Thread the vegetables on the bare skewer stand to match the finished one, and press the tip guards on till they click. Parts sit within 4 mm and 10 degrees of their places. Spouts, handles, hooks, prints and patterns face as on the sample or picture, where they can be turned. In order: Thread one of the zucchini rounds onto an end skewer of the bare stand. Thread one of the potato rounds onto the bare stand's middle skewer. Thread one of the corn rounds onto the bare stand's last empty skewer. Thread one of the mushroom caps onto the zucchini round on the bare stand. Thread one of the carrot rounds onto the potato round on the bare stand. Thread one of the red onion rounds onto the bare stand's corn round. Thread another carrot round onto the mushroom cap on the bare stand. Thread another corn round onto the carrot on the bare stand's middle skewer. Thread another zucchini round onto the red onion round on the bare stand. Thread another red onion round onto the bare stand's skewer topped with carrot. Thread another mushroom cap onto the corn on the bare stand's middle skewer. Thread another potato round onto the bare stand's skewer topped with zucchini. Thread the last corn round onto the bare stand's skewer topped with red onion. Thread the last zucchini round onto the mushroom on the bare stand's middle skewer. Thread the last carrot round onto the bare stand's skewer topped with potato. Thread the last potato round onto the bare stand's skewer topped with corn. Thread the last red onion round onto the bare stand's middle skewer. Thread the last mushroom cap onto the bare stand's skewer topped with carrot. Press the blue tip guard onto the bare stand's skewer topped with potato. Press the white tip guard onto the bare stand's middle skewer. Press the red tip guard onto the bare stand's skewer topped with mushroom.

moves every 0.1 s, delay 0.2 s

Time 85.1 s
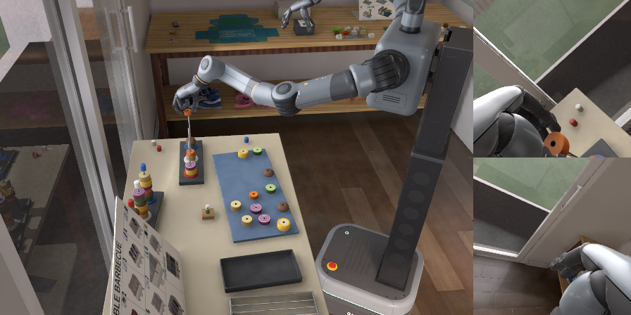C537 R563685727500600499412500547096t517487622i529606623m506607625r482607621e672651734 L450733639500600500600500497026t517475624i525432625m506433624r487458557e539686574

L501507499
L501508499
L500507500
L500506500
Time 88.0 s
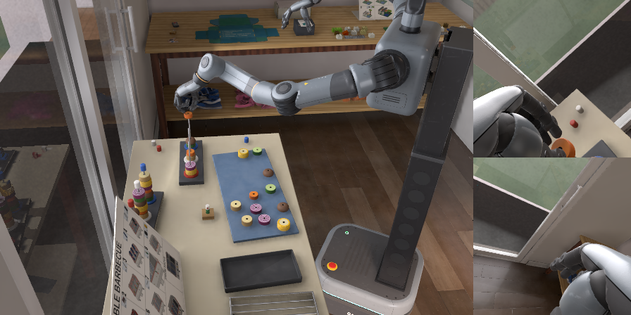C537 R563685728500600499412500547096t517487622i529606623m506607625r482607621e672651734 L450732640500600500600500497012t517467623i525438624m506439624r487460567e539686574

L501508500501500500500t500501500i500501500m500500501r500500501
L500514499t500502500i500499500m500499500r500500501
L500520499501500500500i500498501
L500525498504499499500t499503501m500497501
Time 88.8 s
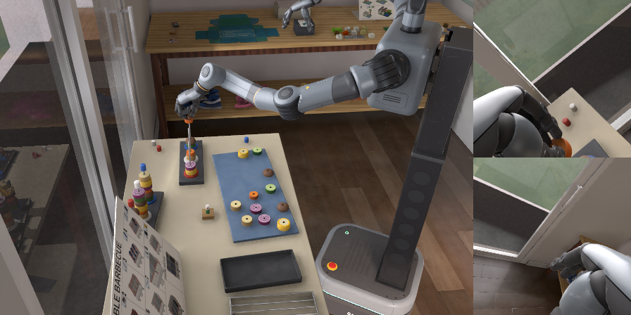C537 R564685728499600499412500547096t517487622i529606623m506607625r482607621e672651734 L450740640500600508600500498009t517466623i525440624m506441623r487460567e540689573

L500523497509500499500i500503500
L500524497508500499500t500496499r500500497
L500527497507500499500t500499500r500500497
L499532498t499501501i500499501r500500497
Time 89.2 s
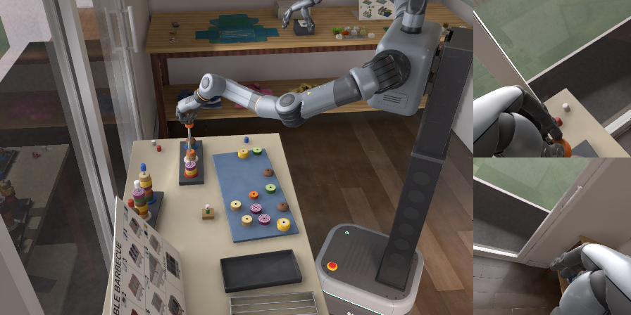C537 R564685727499600499412500547096t517487622i529606623m506607625r482607621e672651734 L450745639500598521600501498001t518461622i524443624m506445622r487460564e542693568

L499536499502500498500t499502501i500498500m500497502r500500497
L499535499t499503501m500496503r500499499
L500531499t499504501r500499501
L500526499i500497501m500495503
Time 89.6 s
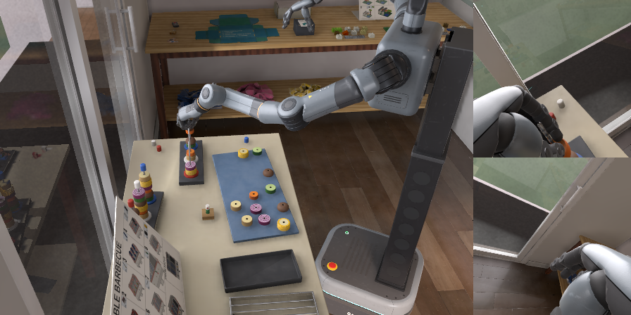C537 R564684727499600499412500547096t517487622i529606623m506607625r482607621e672651734 L450753639500596527600500497000t518461622i524444624m506446621r487460560e543696567

L500520499r500500502
Lt499504501r500501502
Lr500501502
L500510500m500495503r500500502
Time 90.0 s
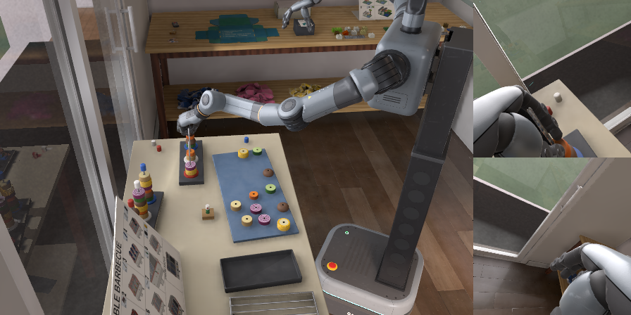C537 R564685727499600499412500547096t517487622i529606623m506607625r482607621e672651734 L450759639501596527600500497002t518463622i525442624m506446621r487459562e544698570

hold
hold
L500501500r500500501
L500491499t499504501i500498501m500494503
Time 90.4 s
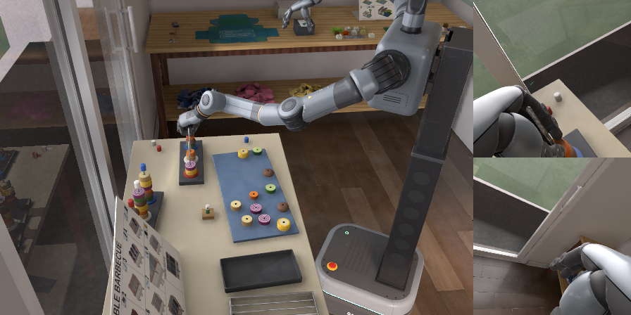C537 R564685727499600499412500547096t517487622i529606623m506607625r482607621e672651734 L450759639501596527600500497003t518463622i525442624m506446621r487459564e545698570

L499472500t499508501i501493501m500489503r500500502
L500456500t499515500i501486500m500484500
L501450500t500518500i502482500m500482500e492483486
L502453499e492482488
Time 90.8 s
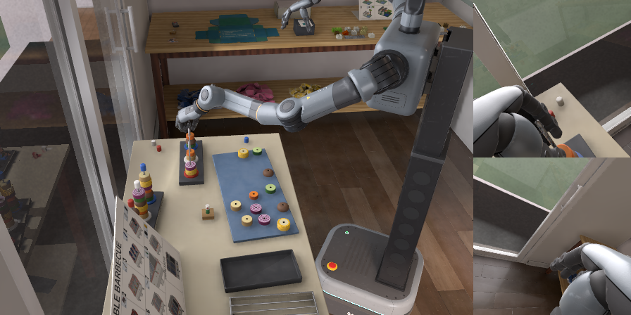C537 R563685728500600499412500547096t517487622i529606623m506607625r482607621e672651734 L450751639501596527600499497016t517469624i525437625m506437625r487459566e544697567

L506464499498501500500m500493500
L512479498497502500500
L523497495497503500500
L534512491496504500500
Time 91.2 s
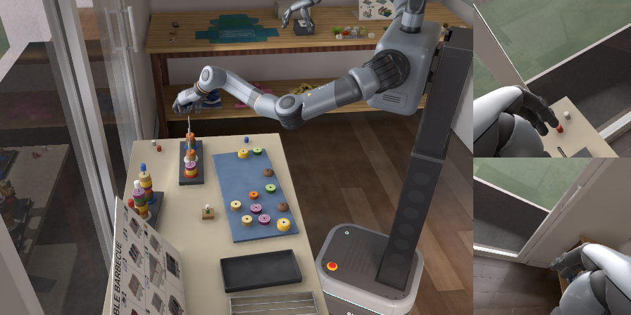C537 R563685728500600499412500547096t517487622i529606623m506607625r482607621e672650734 L452733639501597525600500497047t517485623i526421625m506421624r487459566e541691561

L542521490495505500500
L544524490494506501500
L545525490494506500500e513509472
L545525490494506500500e513506474
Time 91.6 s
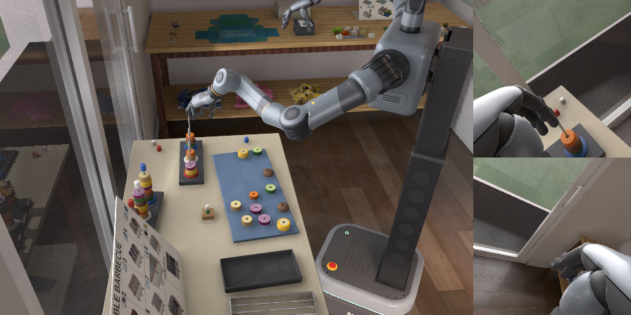C537 R563685727500600499412500547096t517487622i529606623m506607625r482607621e672651734 L467738634501598518600501490048t517485623i526421625m506421624r487459566e544695550

L544524490494506500500e514507477
L544525490494506500500e514507479
L544525490494506500500
L542524491495506500500
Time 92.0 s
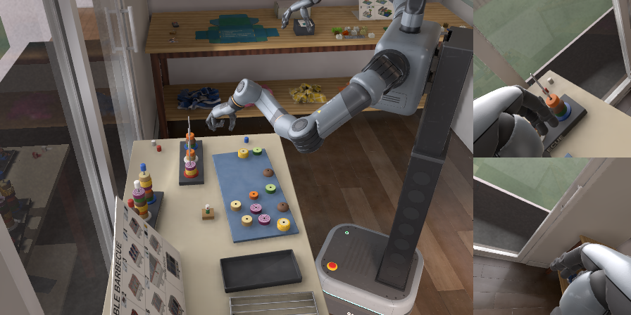C537 R563685728500600499412500547096t517487622i529606623m506607625r482607621e672651734 L487749629501600509598501482048t517485623i526421625m506421624r487459566e551698539

L533525493495505500500
L523526495496504500500
L512521498
L503514499
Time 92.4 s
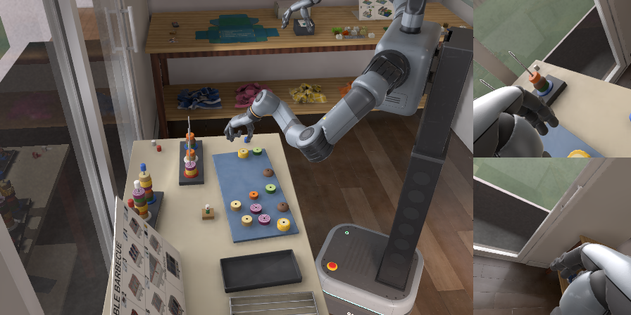C537 R563685727500600499412500547096t517487622i529606623m506607625r482607621e672651734 L503760625500600502596500474048t517485623i526421625m506421624r487459566e557702532

L500507500
hold
hold
L500500500499500500500
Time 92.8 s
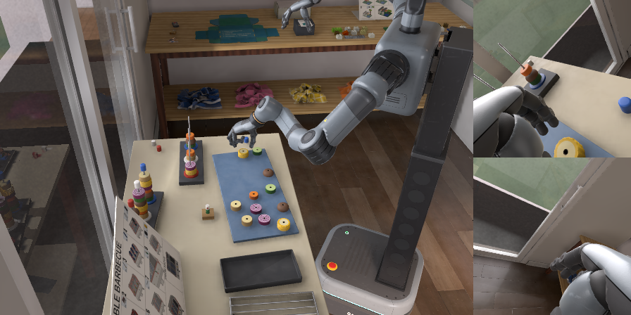C537 R563685728500600499412500547096t517487622i529606623m506607625r482607621e672651734 L505765625501600501596499473048t517485623i526421625m506421624r487459566e558704532

hold
hold
L500508500
L500517499
L500521499e502504503
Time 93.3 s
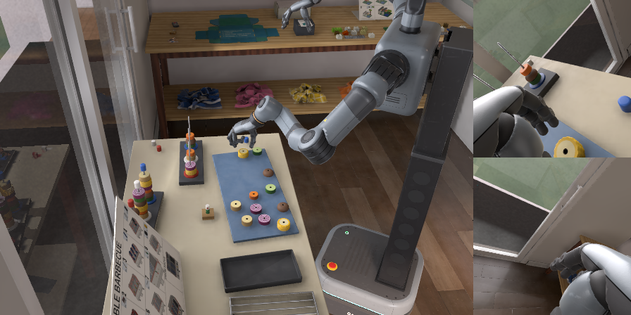C537 R563685728500600499412500547096t517487622i529606623m506607625r482607621e672651734 L505765625501600500596499473048t517485623i526421625m506421624r487459566e558704532

L500519500t500497500i500503500m500503500
L500514500t500494500i500505500m500505500
L500510500i500505500
Lt500496500i499506500m500505500
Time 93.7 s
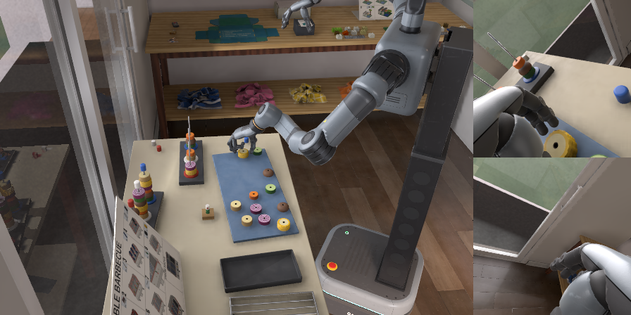C537 R563685728500600499412500547096t517487622i529606623m506607625r482607621e672651734 L505773625501600500596499473047t517485623i526421625m506421624r487459566e559706534

Lt500501500i499506500m500505500
Li500501500m500502500
Lt500496500i500502500
Lt501491499i500502499r500500497
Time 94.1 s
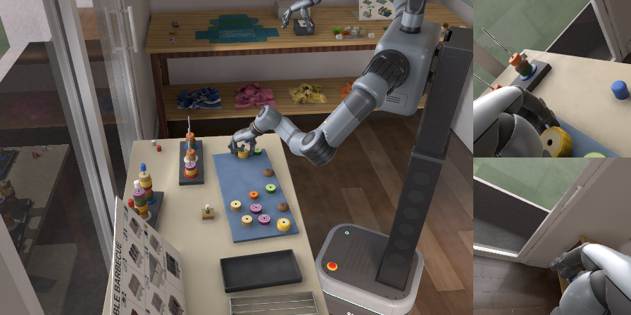C537 R563685728500600499412500547096t517487622i529606623m506607625r482607621e672651734 L505775625501600500596499473038t517482623i526427625m506427625r487459566e560707534

hold
L500500500i500504499m500503499r500500497
L500492500i500505499m500504499r500500497
L498480500r500500497
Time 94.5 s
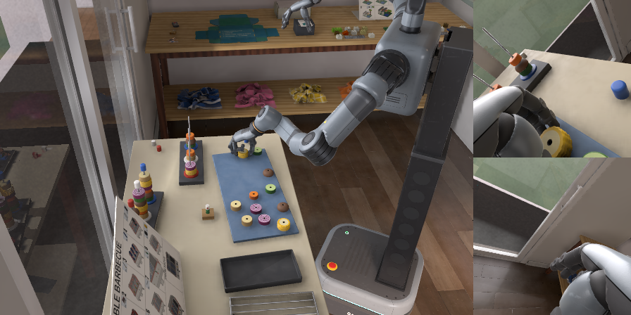C537 R563685728500600499412500547096t517487622i529606623m506607625r482607621e672651734 L505775625501600500596499473037t517480623i526427625m506427625r487459564e560707534

L491467498501498500500
L482459497501495500500r500500497
L470460495500494500500
L460464493499494500500e483482506
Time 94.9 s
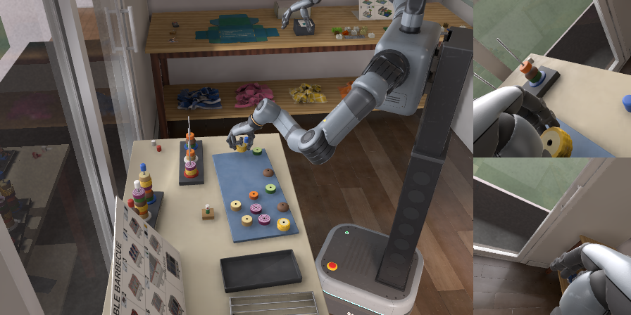C537 R563685728500600499412500547096t517487622i529606623m506607625r482607621e672651734 L502765624501600501597499475036t517480623i526427625m506428624r487459561e558705533

L456467492499494500500t500494499r500499499e483482508
L456467493500494500500e484484511
L457466493500494500500
L458466492500494501500
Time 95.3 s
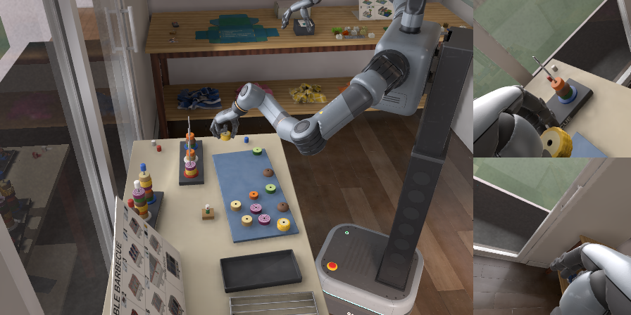C537 R563685728500600499412500547096t517487622i529606623m506607625r482607621e672651734 L485750621501600500599499484036t517480623i526427625m506428624r487459558e552698535

L456468492500494501500
L455472492500495500500
L458480493500495500500
L463489494500496501500
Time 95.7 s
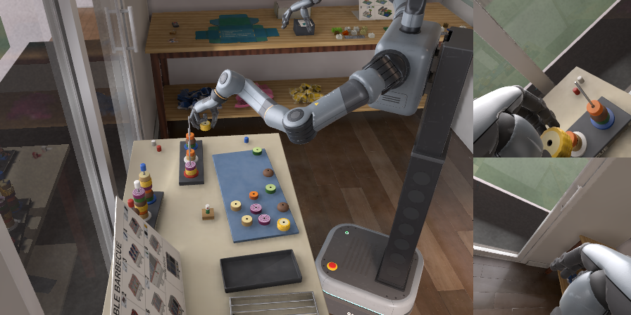C537 R563685727500600499412500547096t517487622i529606623m506607625r482607621e672651734 L466736618501600500600499493036t517480623i526427625m506428624r487458558e546691542

L476499496
L489505498500499501500
L497505499
L500502499
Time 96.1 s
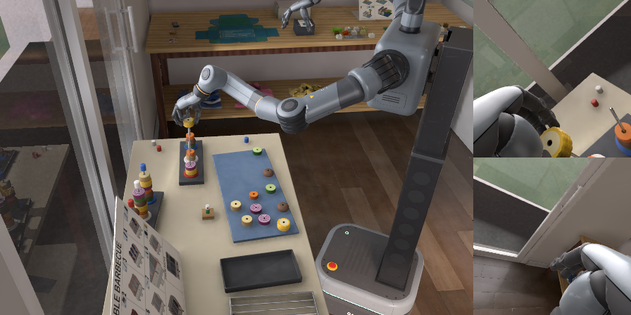C537 R563685728500600499412500547096t517487622i529606623m506607625r482607621e672651734 L452733617501600500600499497036t517480623i526427625m506428624r487458558e541688550

hold
hold
L500503500
L500507501
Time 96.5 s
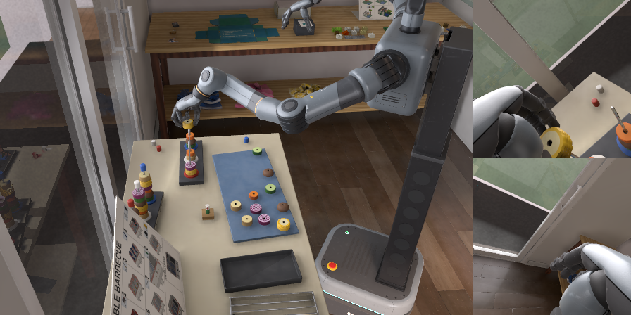C537 R563685728500600499412500547096t517487622i529606623m506607625r482607621e672651734 L452734616500600500600500497036t517480623i526427625m506428624r487458558e541688551

L501508501
L501507500
L500506500
L500505500
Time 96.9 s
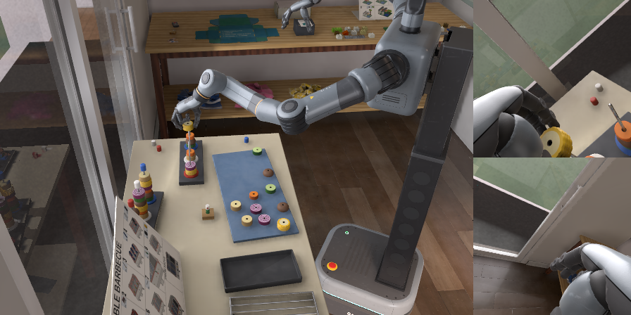C537 R563685728500600499412500547096t517487622i529606623m506607625r482607621e672651734 L452736616500600500600500497036t517480623i526427625m506428624r487458558e542689551

hold
hold
hold
L500502500t500497500i500501500m500501500
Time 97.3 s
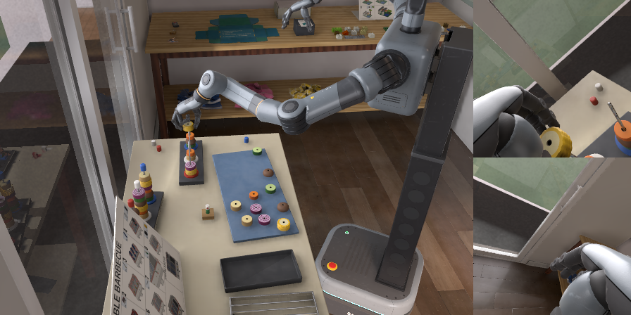C537 R563685728499600499412500547096t517487622i529606623m506607625r482607621e672651734 L452737617500600501600500497036t517480623i526428624m506428624r487458558e542690552

L500501500t500499500i500499500m500499500
L500501500t500501500
Lt500502500i500498500m500498500
Lt500502500i500498500m500498500
L500500500t500503500i500497500m500497500
L500495500t500503500i500497500m500497500
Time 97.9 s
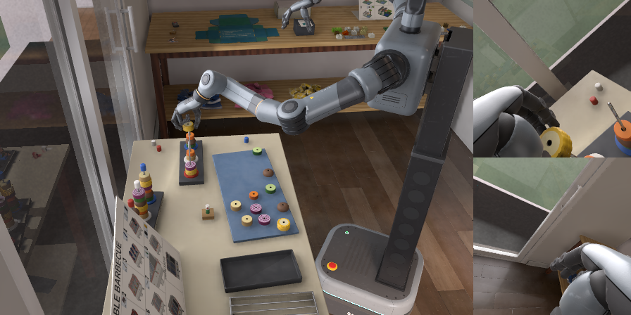C537 R563685728500600499412500547096t517487622i529606623m506607625r482607621e672651734 L452737617500600500600500497039t516482623i526426624m506427624r487458558e542690552

L500488500i500497500m500496500r500501503
L501480501i500497500r500501505e497490497
L501477501t501496500i500503500m500503500r500501508
L500485500t501490500i499509500m500510500
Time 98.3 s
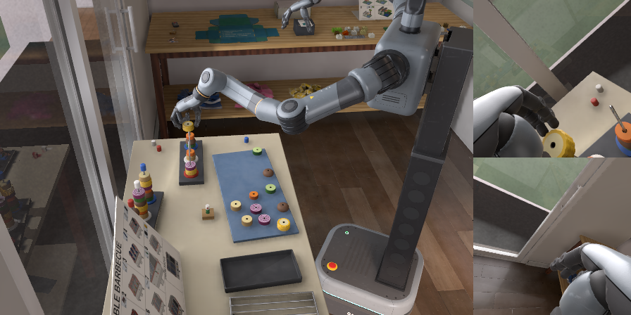C537 R563685728500600499412500547096t517487622i529606623m506607625r482607621e672651734 L452734617500600500600500497046t516485623i526423624m506423624r487459560e541689551

Lt500488500i499512500m500512500
L500501500t500489500i499511500m500512500
L500502500t500491500i500505500m500505500
L500502500t500498500i500505500m500505500
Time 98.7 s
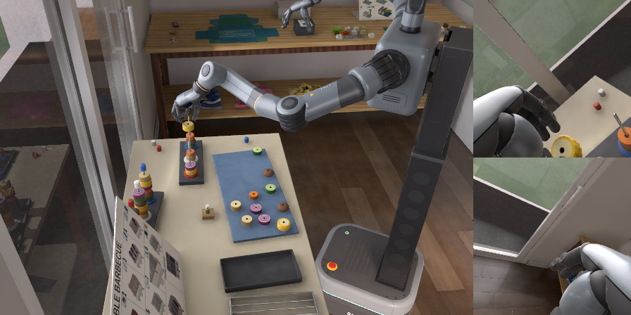C537 R563685728500600499412500547096t517487622i529606623m506607625r482607621e672651734 L452729617500600500600500497027t517476623i525432625m506432624r487460566e541686551

Lt500498500
L500501500t500501500i500501500m500501500
L500502500t500495499i500502499m500502499r500500499
Lt500497500i500501500m500501500r500501500
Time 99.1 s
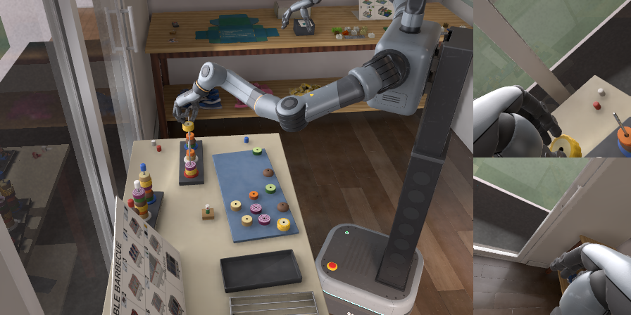C537 R563685728500600499412500547096t517487622i529606623m506607625r482607621e672651734 L452729617500600500600500497016t517471623i525438625m506438624r487459567e541686551

L500502500t500498500i500502500
L500504500t501495499i500503499m500503499r500500498
L501508500t500500501i500499500m500501500r500499500
L501514500i500499500m500499500r500500501
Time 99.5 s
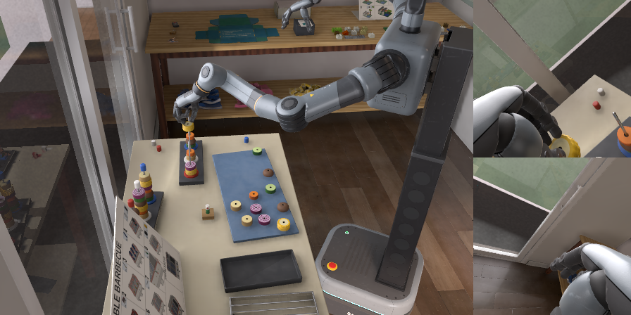C537 R563685728500600499412500547096t517487622i529606623m506607625r482607621e672651734 L452730617500600500600500497012t517468623i525439624m506439624r487460566e541687551

L500521499i500498501
L500529499t499503500i500498501m500496501
L500537498m500496502
L499543498499500498500i500497501m500495503
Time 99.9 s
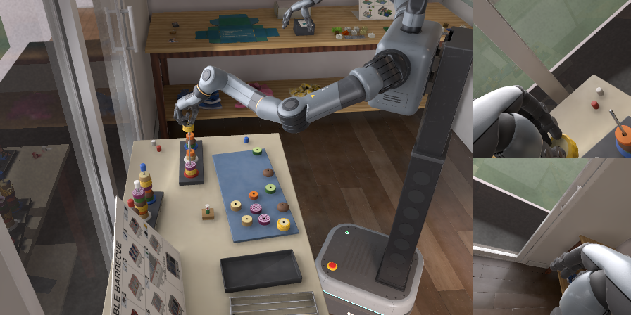C537 R564684728499600499412500547096t517487622i529606623m506607625r482607621e672650734 L452733617499600501600501497009t517466624i525441624m506442622r487460567e541688551

L499545498t500504501i500496501
L500543498i500496502m500495504
L500542498t501504501m500494504
L500542498i500495502m500493504
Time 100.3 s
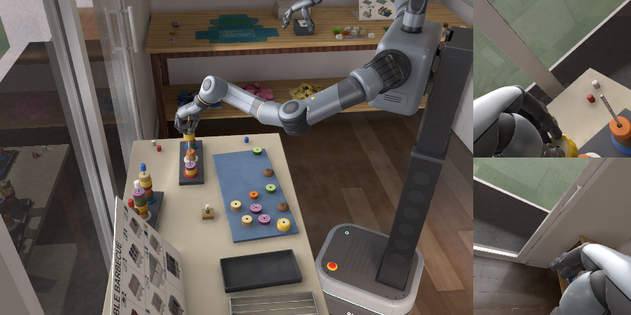C537 R564685727499600499412500547096t517487622i529606623m506607625r482607621e672651734 L452744617499600501600501497009t516466623i525441624m506441623r487460567e542692553

L500542498t500505502e504510506
L500539498t500506502i500494501m500492504
L500534498
L500529498t501506502m500492504
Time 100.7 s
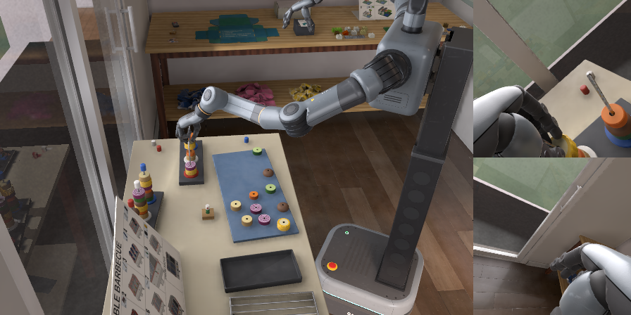C537 R564685727499600499412500547096t517487622i529606623m506607625r482607621e672651734 L452754617499600500600501497009t517466623i525440625m506441624r487460567e544695556

L501524497m500491504
L501522497
Lt501506501
Lm500491503
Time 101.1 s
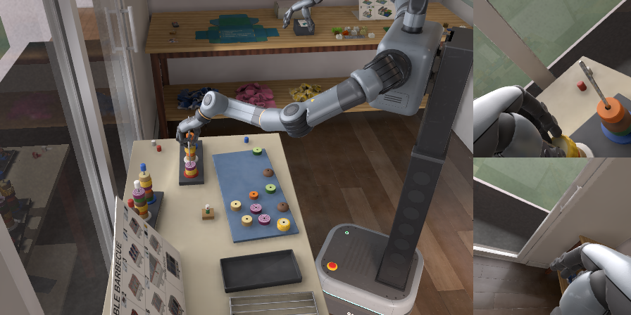C537 R564684727499600499412499547096t517487622i529606623m506607625r482607621e672651734 L452758617498600501600502497012t516467624i525437625m506440625r487460567e544696557

Lt501507501i500498501
L500520498t501509501i500496501m500489503
L501513498i500495501m500489503
L501502498t501510501i501494501m500488503
L499484498t501514501i501489500m500484502
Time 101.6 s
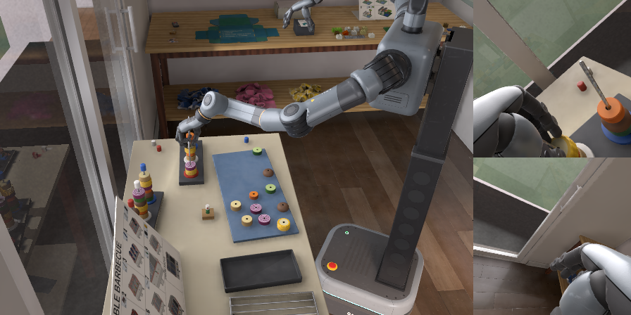C537 R564684727499600499412500547096t517487622i529606623m506607625r482607621e672651734 L451758617499600501600501497015t517469623i525437625m506437625r487460567e544697557

L499463498t500511499i501485499m500479500
L501450500t499507499i501490499m500491498e493481488
L503449500t499502499i500496499m500501498e493480490
L506459501500501500500m500506499
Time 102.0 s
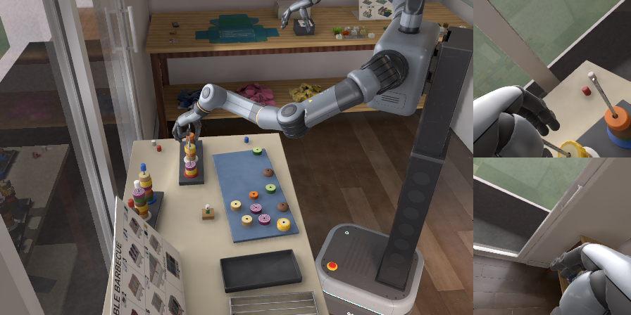C537 R562685728500600499412500547096t517487622i529606623m506607625r482607621e672651734 L451748617500600500600500497046t518483624i526424625m506418626r487460567e543694554

L511474502500502500500i500501500m500505499
L522493504500503499500
L535508507500505499500
L543516508500506500500
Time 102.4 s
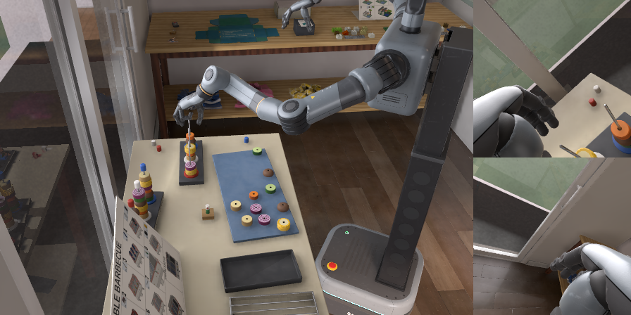C537 R563685728500600499412500547096t517487622i529606623m506607625r482607621e672651734 L455732618500600500600500495045t517484623i526423624m506422625r487460567e542688549

L546519509500507500500
L547521509500507499500e513509481
L547522509500507499500e512508483
L546521509500507499500e512509486
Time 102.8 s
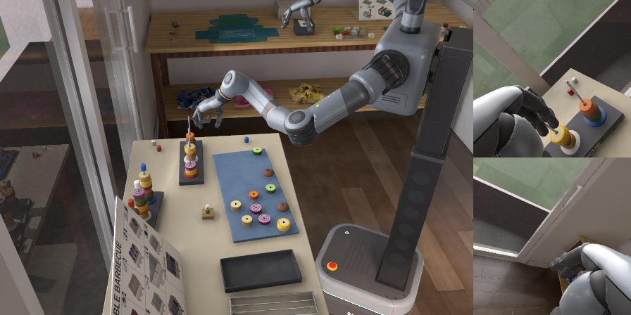C537 R563685727500600499412500547096t517487622i529606623m506607625r482607621e672651734 L474739621500600500599500486044t517484623i526423625m506423624r487460567e547692540

L546521509500507499500e512510489
L546521509500507500500e512510490
L547521509500507500500
L546521509500507499500
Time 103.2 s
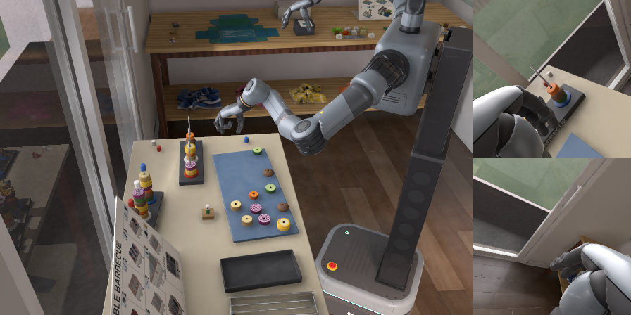C537 R563685728500600499412500547096t517487622i529606623m506607625r482607621e672651734 L495748624500600500597500476044t517484623i526423625m506423624r487460567e552696533

L544521509500506499500
L535523507500505500500
L525524505500505500500
L513520502
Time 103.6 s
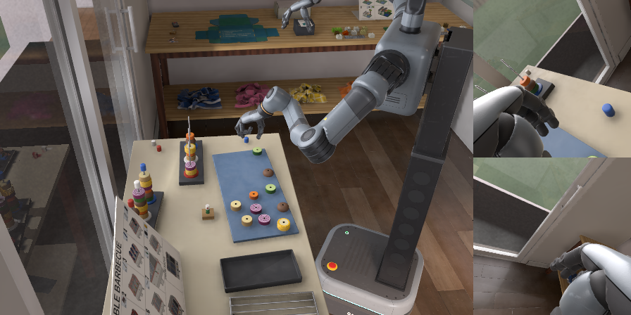C537 R563685728500600499412500547096t517487622i529606623m506607625r482607621e672651734 L514757628500600501594500467044t517484623i526423625m506423624r487460567e558702530

L504514501
L500508500
hold
hold
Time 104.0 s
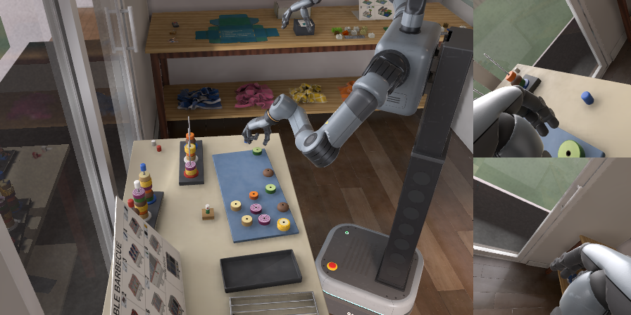C537 R563685728500600499412500547096t517487622i529606623m506607625r482607621e672651734 L519765629500600501593500464044t517484623i526423625m506423624r487460567e561706530

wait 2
L500508500
L500517499e501503503
L500521499
L500518500500500500500t500498500i500502500m500502500
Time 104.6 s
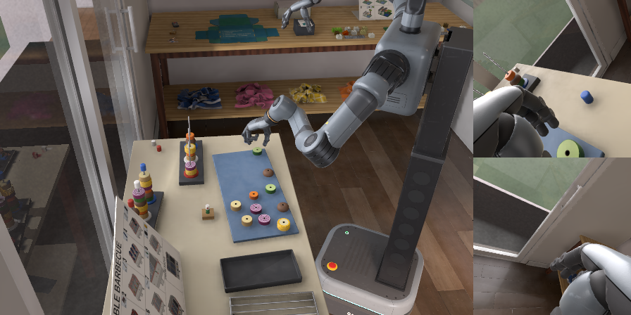C537 R563685728500600499412500547096t517487622i529606623m506607625r482607621e672651734 L519766629500600501593500463044t517484623i526423625m506423624r487460567e561706531

L500515500t500496500i500505500m500505500
L500509500t500496500
L500504500t500496500i500505500m500505500
Lt500496500i500504500m500505500
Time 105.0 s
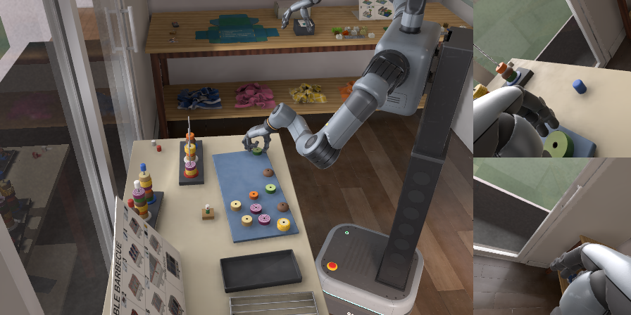C537 R563685728500600499412500547096t517487622i529606623m506607625r482607621e672651734 L519774629501600500593500464041t517482623i526425625m506425624r487460567e562709532

Lt500501500i500504500
Lt500498500i500501500m500500499r500500499
L500501500t500494499m500501499r500500497
hold
